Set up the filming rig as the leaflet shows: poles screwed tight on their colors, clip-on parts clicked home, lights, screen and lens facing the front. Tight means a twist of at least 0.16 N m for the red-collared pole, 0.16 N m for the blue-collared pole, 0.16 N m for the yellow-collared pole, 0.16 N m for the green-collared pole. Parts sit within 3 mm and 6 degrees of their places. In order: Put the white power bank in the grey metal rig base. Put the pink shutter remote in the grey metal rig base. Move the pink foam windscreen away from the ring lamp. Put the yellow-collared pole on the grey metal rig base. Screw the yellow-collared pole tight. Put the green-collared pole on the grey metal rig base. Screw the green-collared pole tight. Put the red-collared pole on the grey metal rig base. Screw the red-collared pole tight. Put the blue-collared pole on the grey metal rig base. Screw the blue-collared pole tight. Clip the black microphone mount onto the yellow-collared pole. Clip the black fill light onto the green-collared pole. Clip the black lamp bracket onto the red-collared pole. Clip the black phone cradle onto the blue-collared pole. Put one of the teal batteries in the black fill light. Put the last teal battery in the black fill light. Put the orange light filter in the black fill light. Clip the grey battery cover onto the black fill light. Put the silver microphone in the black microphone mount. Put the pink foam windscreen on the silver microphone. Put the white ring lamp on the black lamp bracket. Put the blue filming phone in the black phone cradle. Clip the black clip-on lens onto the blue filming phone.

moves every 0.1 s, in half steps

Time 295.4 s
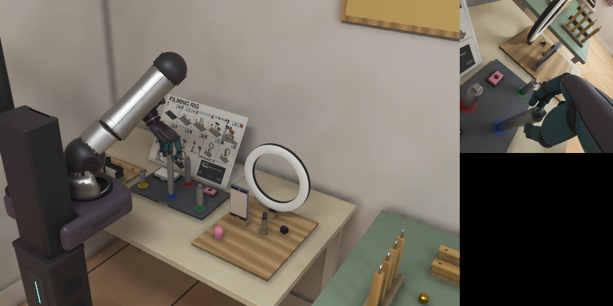C528 R448708640499600500589501454028t515525624i524568626m507568625r490540563l479539558e457608585

R499498498500356500500r500500502
R498498496500356500500r500500502
R496498497502356499500r500500502l500500501e520476373
R495498496502358499500
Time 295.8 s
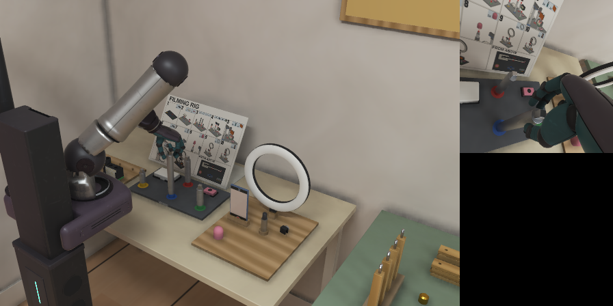C528 R448708640499600499588501547028t515525624i524568626m507568625r490540566l479539559e460602568

R495498496502366499500e520500368
R498498496503378501500
R499498498503400501500
R501496497503436501500
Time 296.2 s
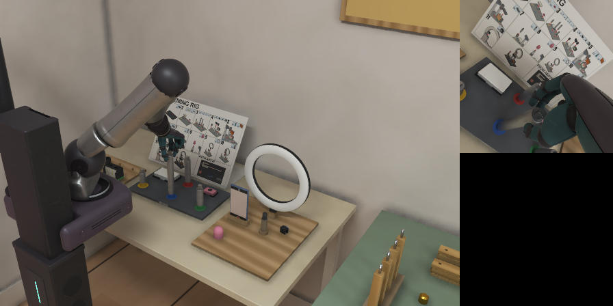C528 R447709639501600499538501593028t515525624i524568626m507568625r490540566l479539560e462602549

hold
hold
hold
hold
hold
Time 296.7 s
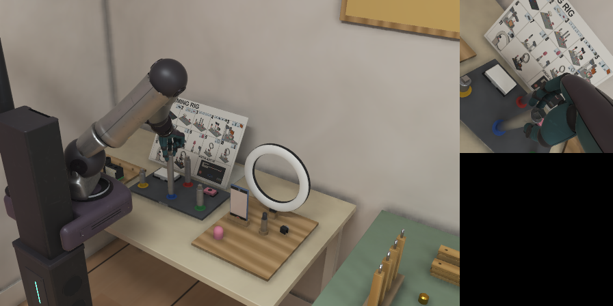C528 R447708639500600499531501595028t515525624i524568626m507568625r490540566l479539560e461601546

Rt500505500i500494500m500494500
Rm500490500
Rt500505500i500493500m500495500
Rt500502499i500498499m500499499
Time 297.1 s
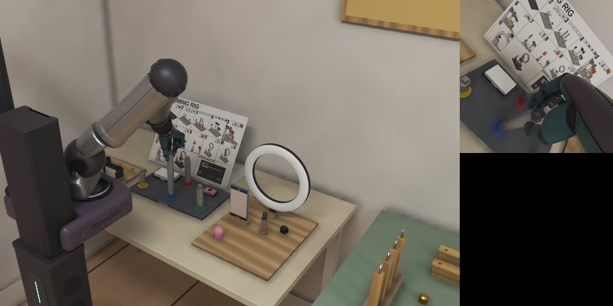C528 R448708639500600499531501595020t515528625i524561626m507563626r490540566l479539560e461601546

Rt501514496i499494498m499495497r500500498l500500499
Rt503524492i498489496m499489495r500500497l501500497
R499500498500504500500r500500497
R500498500502526499500m500489495r500500497l501501497e512510510
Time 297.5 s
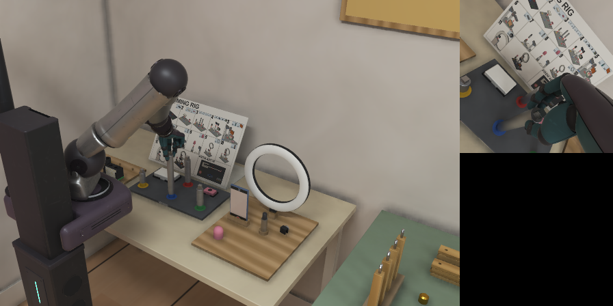C528 R447708639500600499532501595017t515530624i524560625m506563625r490540563l479539557e461601546

R500498500502552499500t502522492r500500497l501500497
R500498500502572499500r500500497l500500498
R500498500500580500500t502524491i498489496m499488495r500500497l500500498
R500498500500582500500t503527490i497488495m499486494r500501497l500500498e494500575
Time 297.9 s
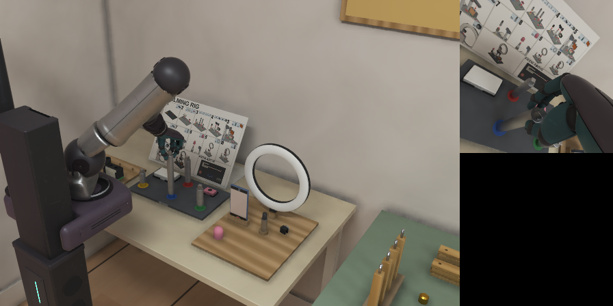C528 R448708639500600500567500574016t515530624i524560625m507563625r490540559l479540554e462602553

R500498500500582500500t504530488i497486495m499485493l500501498
R500498500499580498500t504531487m499484493r500501498l500501498
R501498497499580498500r500501498
R499498498499580498500l500501499e488512578
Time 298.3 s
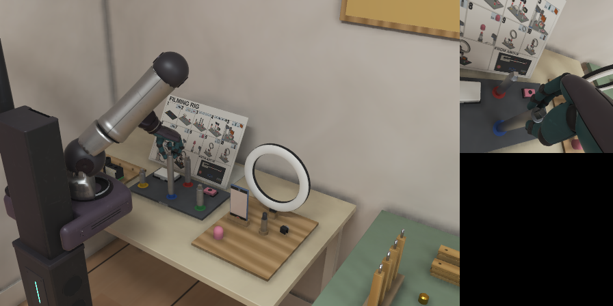C528 R448708640500600500594500535016t513530624i524559625m507563625r490541557l478541552e460602566

R501498497500582500500
R501498497498582501500r499502499l500501499
R500498496498582501500t508530488i497488495
R500498496497580499500t510529489i497489496
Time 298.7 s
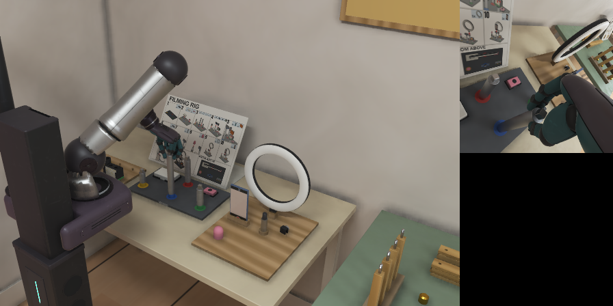C528 R448708640500600501599500487015t509531624i524558625m507564626r490543556l478542551e459605578

R499498494497580499500
R499498494498582501500t513527489i498491496m498483492e501528546
R498498492500578500500t514526490
R498498492498556501500t515525491i498492497
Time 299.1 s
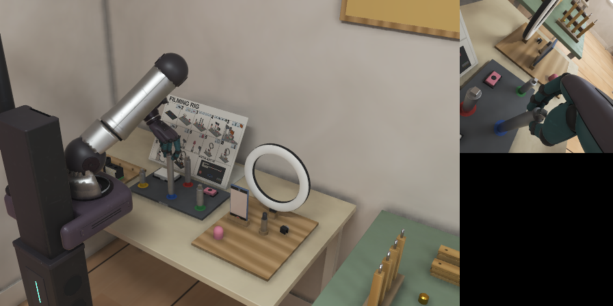C528 R448708640500600500583500444014t508532623i524557624m507565626r490543556l478542551e458609586

hold
Rt516526490m498481491
Rt509526490i497491497m498479491
Rt499520492m498479491
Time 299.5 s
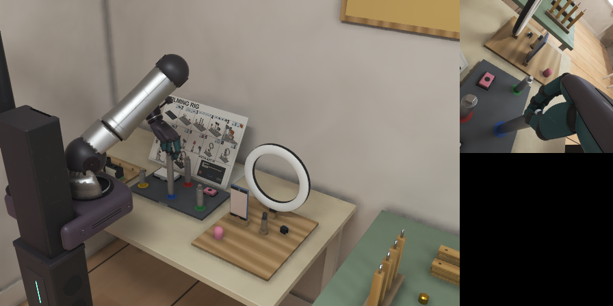C528 R449708640501600500578499438000t526544620i523554624m507563625r490543556l478542551e458611588

R492498493t493514494i498491496m498484494
Rt493513495i499491496
Rt493511496i499492497m499486495
Rt493509497i499493498m500487495
Rt494507497i499495498m500488495r500500501l500500501
Rt492496501i500504500m500496497r500499504
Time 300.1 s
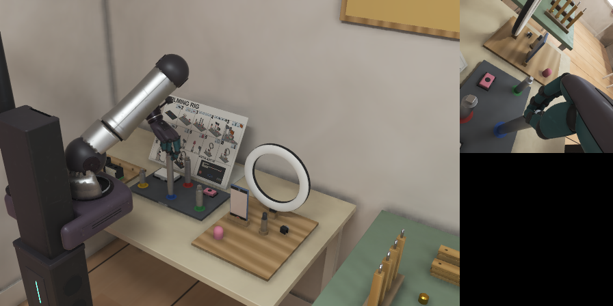C528 R449708640501600500578499437000t525543621i523554624m506563626r490543556l478542551e458611588

Rt490484503i500513501m500505499r500498508l501498504
Rt490480503i501515501m500507499r500499506l501497507
Rt488478503i500512501m500507500l501498506
Rt491486501m500505500r500500502
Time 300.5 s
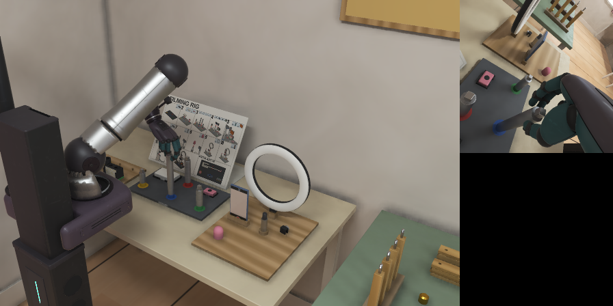C528 R448708639500600499578500437029t516525624i524569625m506569625r490541563l478539558e458611588

Rt498496500m500502500r500500502l500500502
Rt501502500m500499500
R501500497502474499500m500499500r500499501
R500498496502430499500r500499501
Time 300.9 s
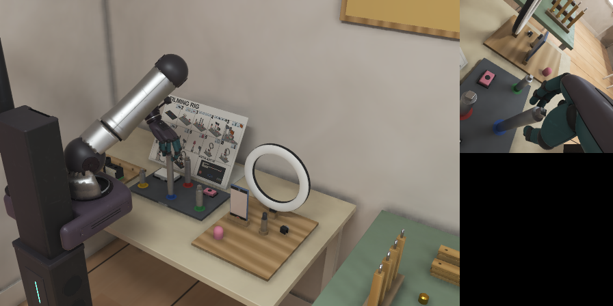C528 R448708640500600499580500440033t514522624i524571625m506570625r490541565l478539559e458610588

R497498495501390502500t501501500e505468439
R497498495500368500500
R496498493500386500500
R495498496502430499500
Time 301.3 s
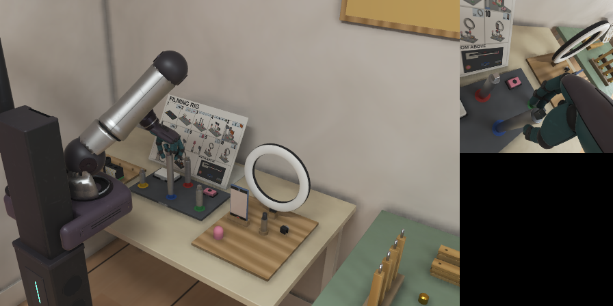C528 R448708639500600499600500503033t515523624i524571625m506570625r490540566l478539559e459604576

R496498497502470499500
hold
R499500498500498500500
hold
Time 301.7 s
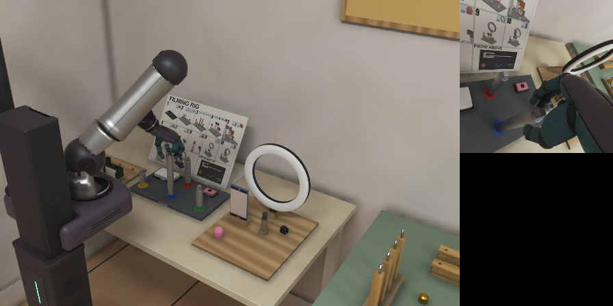C528 R447708639500600500599500517033t515523624i524571625m506570625r490540566l478539559e459603573

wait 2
Rt500506500i500494500m500494500
Rt500512500i500488500m500488500
Rt500503500i500497500m500498500
Rt501512496i499495498m500495497r500500499l501500499
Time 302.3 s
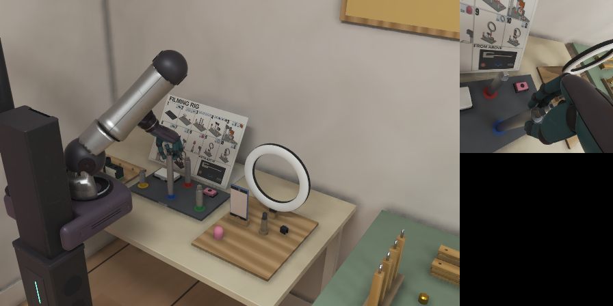C528 R447708639500600500599500517020t515529625i524563626m506564626r490540566l478539559e459603573

Rt503523491i498491496m499490494r500500497l501500497
Rt503530487i498486494m499485493
R501496497500504500500t502521493i499490497m500489496r500500497l501501497
R501496497500528500500t502518494i499492498m500491497r500500497l501501497
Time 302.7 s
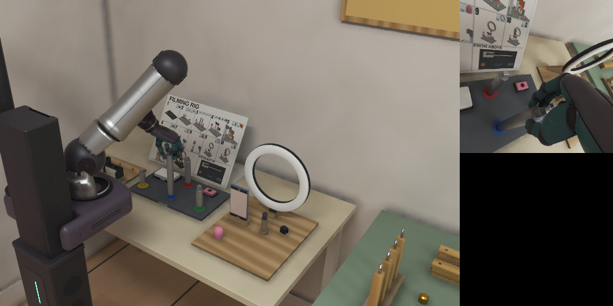C528 R447709639500600500599500515017t515531624i524563625m506564625r490540562l479540556e459603573

R501496497500556500500e499518541
R499498498500574500500r500500497l500500498
R501498497500582500500t504522492i498491497m500489495r500501497l500500498
R500498496500584500500t507525490i498490496m500487494l500500498
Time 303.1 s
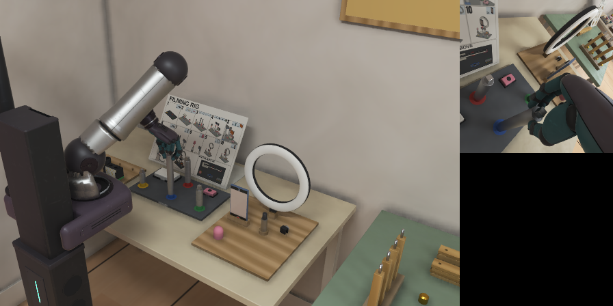C528 R447709639500600500596500473016t510532623i524561625m506565625r490541558l479540553e458606581

R500498496500580500500t509528488i498489495m499485493r500501498l500501498
R497496495498556501500t512527489i498490496r500501498
R497496495498530501500t515527489m499484493l500501499
Ri497490496r500501499l500501499
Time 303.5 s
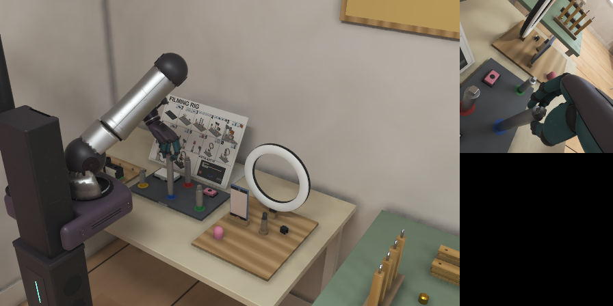C528 R447709639500600500584500445014t507534622i525561624m506565625r490542556l478541551e458609587

hold
Rt517526489i497489496r499501499
hold
Rt509514496i498494498m499492497r500501500
Rt499500500i499500500m500499500r501500500
Rt500498500i500502500m500502500
Rt500496500i500504500m500504500
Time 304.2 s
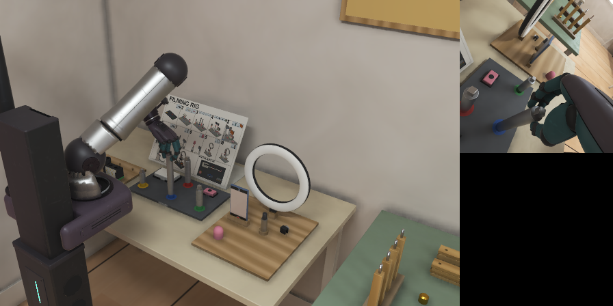C528 R447708639500600500583500445018t506531623i525563624m506566625r491543556l478542551e458609587

Rt503489500i500509500m500510500r500499502l500499501
Rt505489501i500511500m500508500r500497503l501498505
Rt506492501i499507501m500504500r499498506l500499504
R501500497t505497501i499502501l501498504
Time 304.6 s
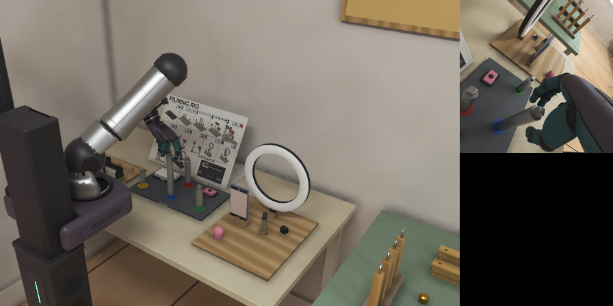C528 R447708639500600500583500445038t511521623i525574625m506574625r490540560l478540554e458609587

R501494497m500499500r500500503l500499504
R501486497i499499500r500500502l501499504
R499474498t501500500r500500502
R499464498r500500502
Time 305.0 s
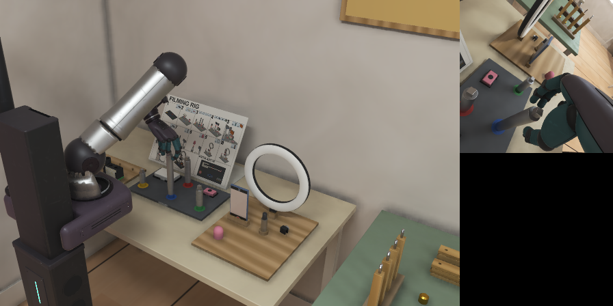C528 R447706639500600500583500445038t514520624i524573625m506573625r490540563l479539559e457608586

R501458497r500500502
R501456497r500500502
R501460497e496486484
R499468498
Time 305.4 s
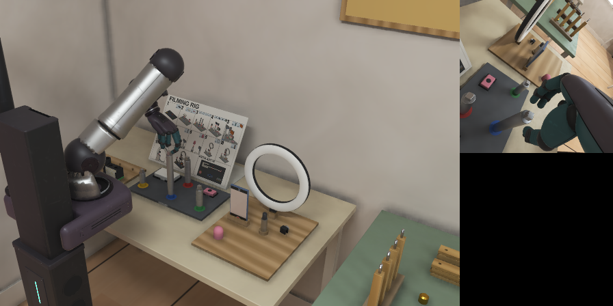C528 R447699639500600500583500445038t514520624i524573625m506573625r490540566l479539559e456605583

R499480498
R499488498
hold
hold
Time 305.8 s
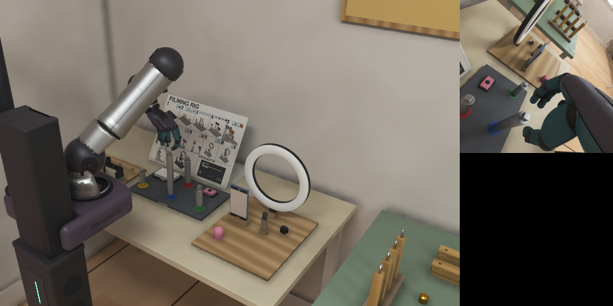C528 R447697639500600500583500445038t514520624i524573625m506573625r490540566l479539559e455604582

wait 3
R500500496
hold
hold
R501500497
hold
hold
R493488504500496500500t501494500i500506500m500506500
R483480511502492499500
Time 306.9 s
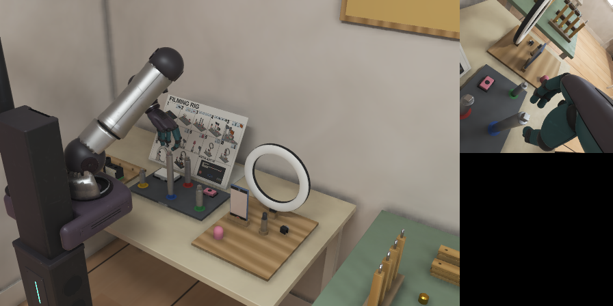C528 R447697639500600500584500445041t515519624i524574625m506575625r490540566l479539559e455604581

R466480522504484494500
R453490531506476490500
R441504537507466487500
R434514543508460485500
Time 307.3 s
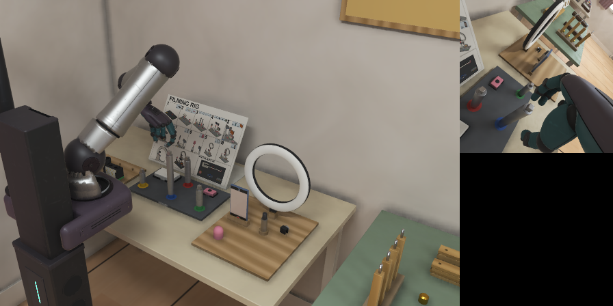C528 R440695644504600502590497456050t515514624i524579625m506579625r490540566l479539559e452603586

R433520544510454484500
R433524544511452481500
R435524540511450481500e470516551
R437526539512448480500
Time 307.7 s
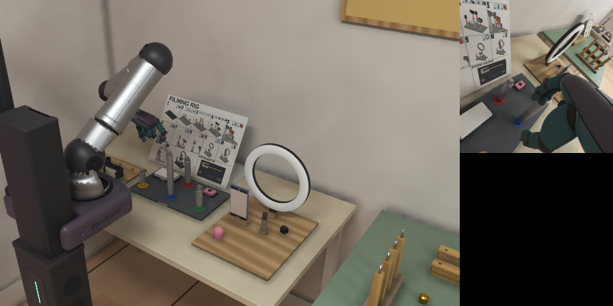C528 R429699652513599510598489483050t515514624i524579625m506579625r490540566l479539559e446604595

R441524537513448482500
R442524536513446482500
R443524534511446481500
R444524536511446481500
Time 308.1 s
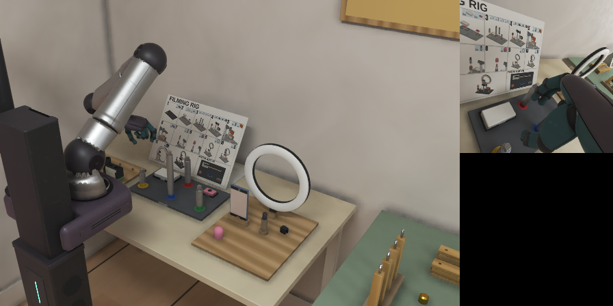C528 R419703660519596522597478513050t515514624i524579625m506579625r490540566l479539559e440607603

R444522536511448481500
R446522535510448484500
R446524535510448484500e479522533
R448524534507446483500e482522532
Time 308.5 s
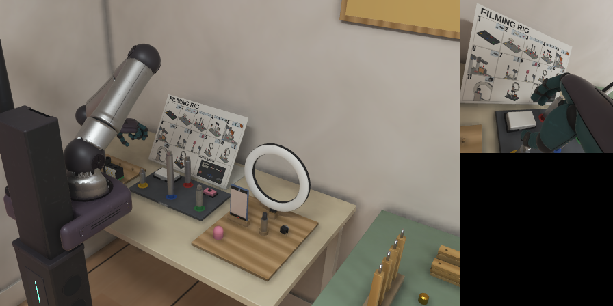C528 R410707667521592533585466540050t515514624i524579625m506579625r490540566l479539559e435610609

R446524535507446483500
R446522535505448484500
R447522536505450484500
R445524537503450485500
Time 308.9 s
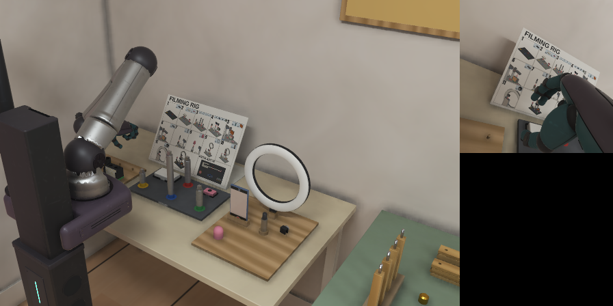C528 R402711673519589541568458561050t515514624i524579625m506579625r490540566l479539559e432613614

R446524539502450486500
R444526540499450485500
R442530541495452487500
R441534544490454489500e495522516
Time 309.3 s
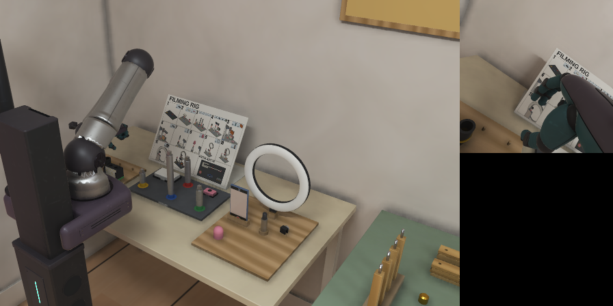C528 R392715681514588546543453577050t515514624i524579625m506579625r490540566l479539559e428616618

R442536545481456494500
R447540545472460499500
R452542543459466503500
R458546540449472506500
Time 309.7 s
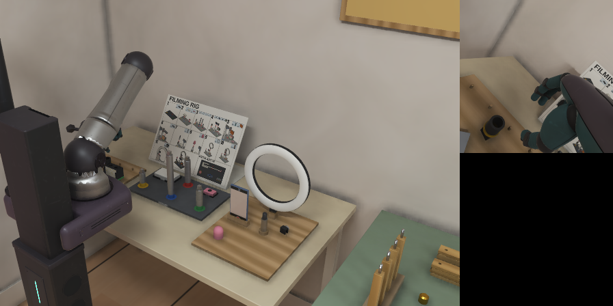C528 R382723688507593537519462591050t515514624i524579625m506579625r490540566l479539559e427618620

R466544534447478507500
R471542526452484507500
R480536517464490505500
R488530511477494503500
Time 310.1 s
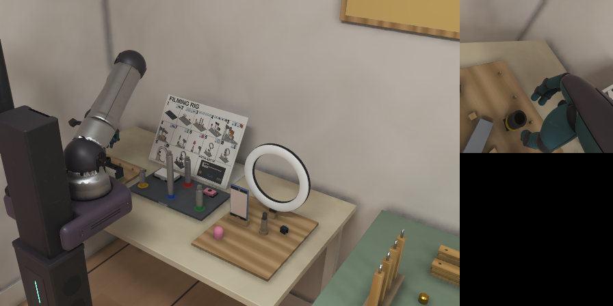C528 R375733694500600505508494600050t515514624i524579625m506579625r490540566l479539559e421618622

R496518505488496502500
R500508500
hold
hold
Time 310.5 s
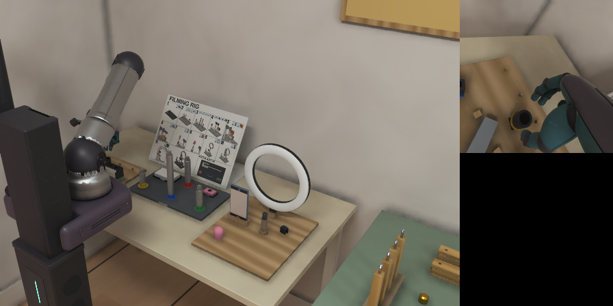C528 R375735694499600500506500600050t515514624i524579625m506579625r490540566l479539559e420619623

hold
R498510496
R498522496501502497500
R498534496
R501538497
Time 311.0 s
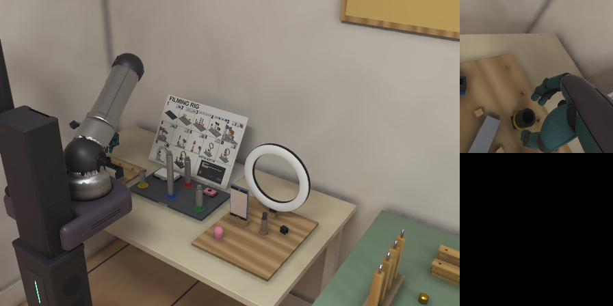C528 R374738694500600500506500600050t515514624i524579625m506579625r490540566l479539559e419622624

R501534497
R502526499
R501516497
hold
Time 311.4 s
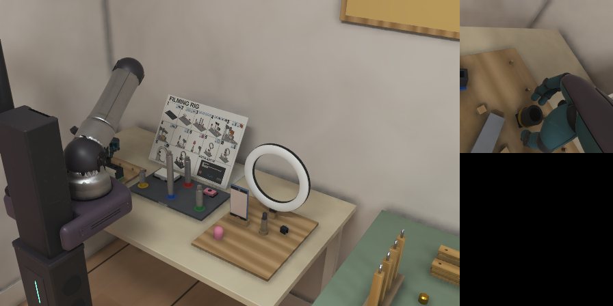C528 R375744694501600500507500600050t515514624i524579625m506579625r490540566l479539559e419626626

hold
Rt500506500i500495500m500495500
hold
Ri500495500m500495500
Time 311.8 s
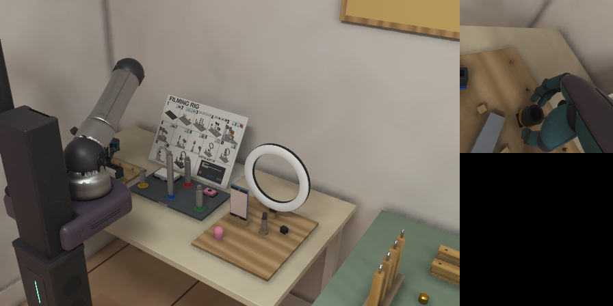C528 R375744694501600500507500600042t515518624i524575625m506576625r490540566l479539559e419626627

Rt500504500i500495500m500496500
Ri500495500m500496500
Rt499503500i500495500m500496500
Rt499503500i500495500m500496500
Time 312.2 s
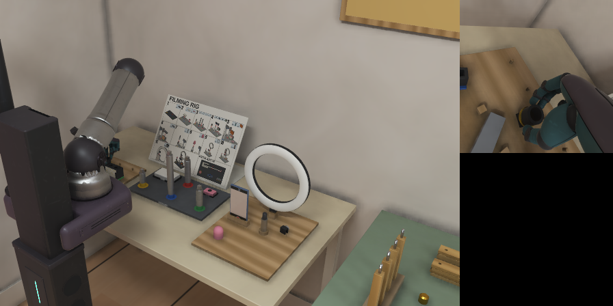C528 R375744694501600500507500600033t515522624i524569625m506571625r490540566l479539559e419626627

Rt500503500i500495500m500496500
Rt500503500i500495500m500496500
Rt500504500i500497500m500496500
Rt500499500i500501500m500496500
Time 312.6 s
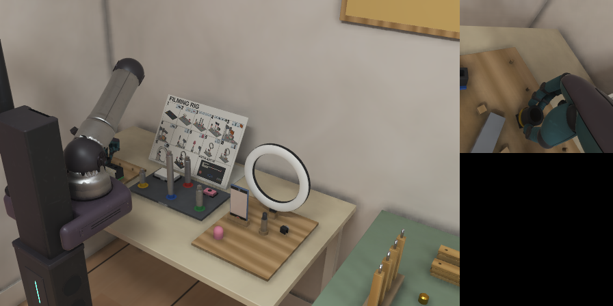C528 R375744694501600500507500600027t515524624i524565626m506566625r490540566l479539559e419626627

Rt500501500i500498500m501500500
Rt501512497i499493498m500496498r500501499l500501499
Rt502522494i498488496m499492496r500500497l500500497
Rt502522494m499491497l501500497
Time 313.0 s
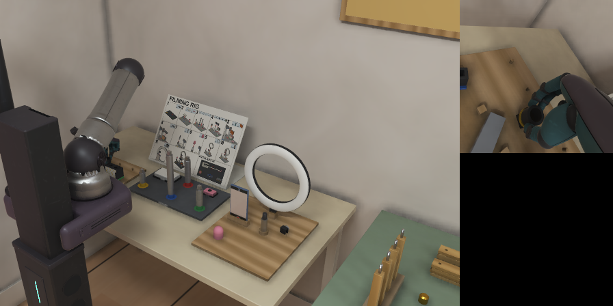C528 R375744694501600500507500600024t515525624i524564625m506565624r490540564l479539557e419626627

R499492498i498489497m500491497r500500497l501500497
R499486498t502522494r500500497l501501498
R499478498i499488496m500491496r500500497l500500498
R501474497t502522493m499490496r500500497l500500498
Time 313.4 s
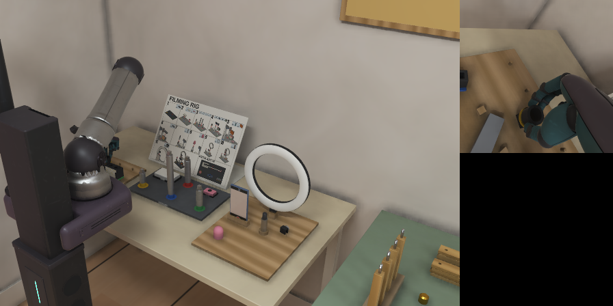C528 R374742694501600500507500600023t515526624i524564625m506565625r490540560l479539554e419625626

R501468497t503523493i498487496r500500497l500500498e506482490
R501466497l500501498
R501468497t503524492m500489496r500501498
R501474497t503525492i498487496l500501499
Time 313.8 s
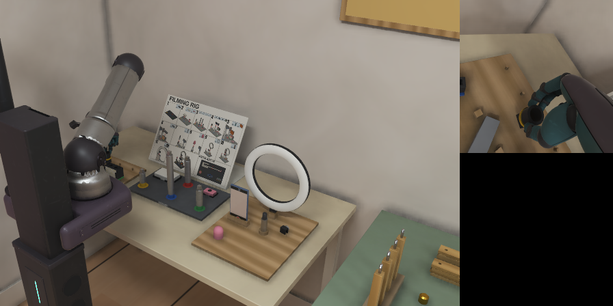C528 R375737694501600500507500600023t515526624i524564626m506565625r490540558l479540552e420621624

Rl500501499
Rt503525492i497486495m500488495r499501499
Rt503526491i497485495l500501499
Rr500501499
Rt503527491r500502499
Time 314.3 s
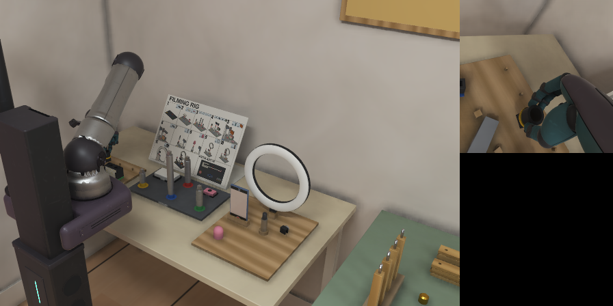C528 R375736694500600500507500600023t515526624i524564625m506565625r490542556l478542551e420620623

Rm500487495
R503488496t503528490
R507472492500498500500
R521456480
R539448466501494502500
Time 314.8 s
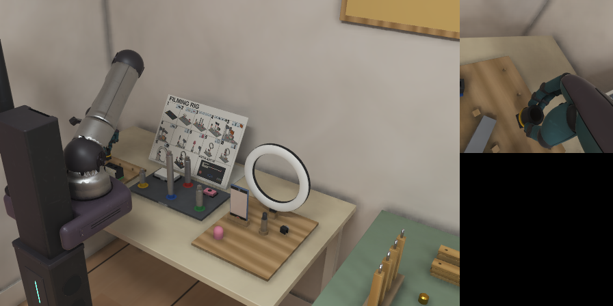C528 R376732693501600500506500600023t515526624i524564626m507565625r490543556l478542551e420617621

R560446451501492502500
R577450436501488502500
R588456426500484500500e558440421
R596464419500482500500
